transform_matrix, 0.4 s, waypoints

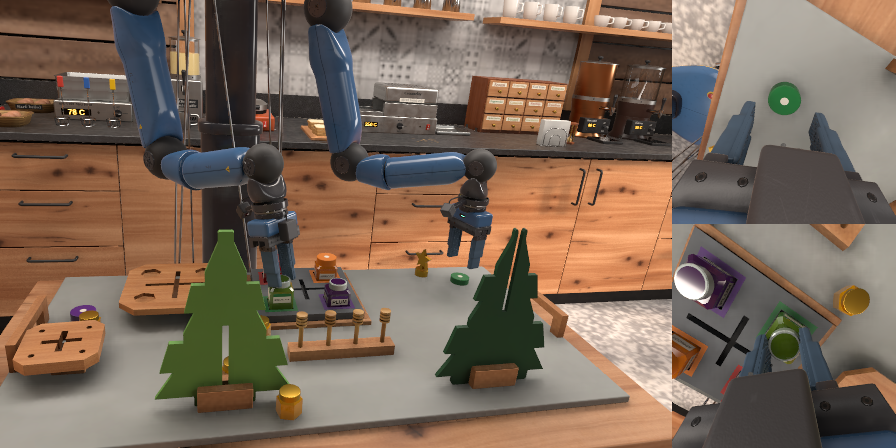R 454 81 97, 17 17 -97, 70 -71 0, 34. L 339 530 78, 0 0 -100, 97 26 0, 62. Base. Camera 1350 -46 541, -91 23 -34, 22 97 8
right matrix: 0.692 0.701 0.171 0.454 0.680 -0.713 0.170 0.081 0.241 -0.001 -0.971 0.097; gripper: 0.034
left matrix: -0.261 0.965 0.000 0.339 0.965 0.261 -0.001 0.530 -0.001 0.000 -1.000 0.078; gripper: 0.062
base: 0.000 0.000 0.000

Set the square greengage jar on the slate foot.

right matrix: 0.684 0.707 0.178 0.454 0.685 -0.707 0.176 0.081 0.251 0.001 -0.968 0.086; gripper: 0.000
left matrix: -0.256 0.967 0.001 0.339 0.967 0.256 0.001 0.530 0.001 0.001 -1.000 0.078
